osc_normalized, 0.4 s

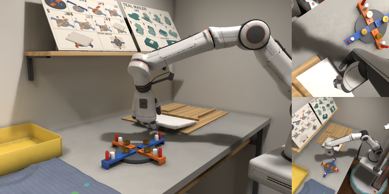R 556 325 67, 49 -70 -52, -30 42 -86, 26, tips 21 34 177, 21 100 178, 9 61 106, -14 57 94, -30 56 85. Base. Camera -278 972 358, 81 -56 -18, -57 -82 0

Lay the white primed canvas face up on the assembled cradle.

[0.009, -0.009, -0.037, 0.000, 0.000, 0.000, 0.63, 0.000, 0.000, 0.000, 0.000, 0.000, 0.000, 0.000, 0.000, 0.000, 0.000, 0.000, 0.000, 0.000, 0.000, 0.000, 0.000, 0.000, 0.000]
